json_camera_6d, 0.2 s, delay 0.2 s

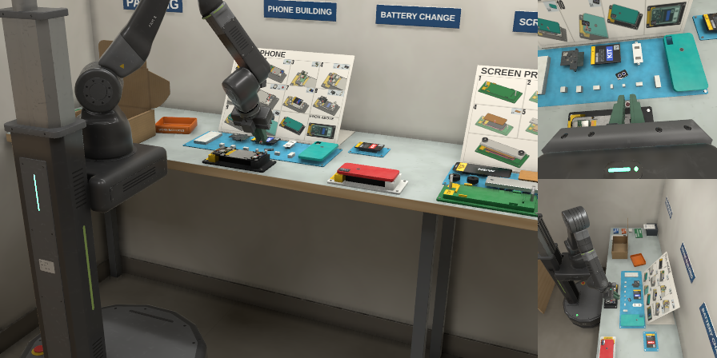R -22 -123 1929, 25 56 79, 91 15 -39, 9. Camera 646, 0 -93 -36
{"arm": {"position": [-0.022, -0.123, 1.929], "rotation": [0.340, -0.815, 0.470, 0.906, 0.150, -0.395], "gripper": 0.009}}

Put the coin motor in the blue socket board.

{"arm": {"position": [-0.034, -0.094, 1.892], "rotation": [0.341, -0.813, 0.472, 0.907, 0.151, -0.394], "gripper": 0.006}}
